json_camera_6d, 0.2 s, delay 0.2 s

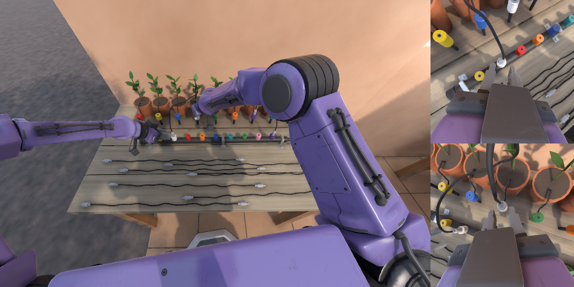R -79 -153 747, -31 -2 95, 88 -39 27, 30. L -227 -42 707, 42 4 91, 75 54 -38, 30. Base. Camera 658, 0 -57 -82
{"right": {"position": [-0.079, -0.153, 0.747], "rotation": [-0.369, -0.919, -0.139, 0.877, -0.393, 0.275], "gripper": 0.030}, "left": {"position": [-0.227, -0.042, 0.707], "rotation": [0.502, -0.843, -0.193, 0.755, 0.536, -0.379], "gripper": 0.030}, "base": [0.000, 0.000, 0.000]}

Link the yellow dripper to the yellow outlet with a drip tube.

{"right": {"position": [-0.059, -0.147, 0.698], "rotation": [-0.430, -0.898, -0.095, 0.859, -0.440, 0.263], "gripper": 0.030}, "left": {"position": [-0.245, -0.042, 0.683], "rotation": [0.555, -0.818, -0.153, 0.736, 0.568, -0.367], "gripper": 0.030}, "base": [0.000, 0.000, 0.000]}
